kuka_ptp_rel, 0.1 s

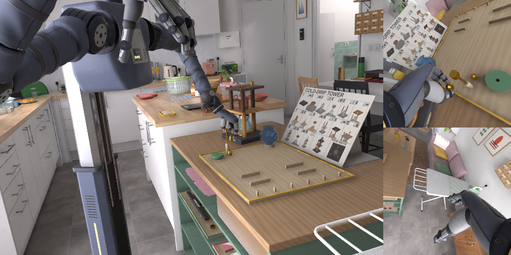R joints -18 69 60 116 81 -98 8, 375 -500 499, 0 0 -100, 100 0 0, 96, tips 15 -12 123, 21 106 124, 4 106 125, -13 107 122, -28 104 102. L joints 58 84 -120 105 -27 -18 112, 351 434 79, 0 1 -100, -99 14 0, 5, tips 15 -33 124, 16 -62 125, 6 -44 66, -9 -40 59, -21 -40 53. Torso joints 875. Base. Camera 564 -992 496, -27 93 -24, 96 25 -9

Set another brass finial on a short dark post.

R: PTP_REL {A1 -0.02, A2 0.10, A3 -0.14, A4 -0.08, A5 -0.01, A6 0.13, A7 0.03}
L: PTP_REL {A1 0.65, A2 3.37, A3 0.57, A4 2.84, A5 4.36, A6 -1.48, A7 -3.08}
L: GRIP(0.0)
L: SET_middle({middle_x 0.0, middle_y 0.0, middle_z -1.6})
L: SET_little({little_x -0.3, little_y -0.6, little_z -1.1})
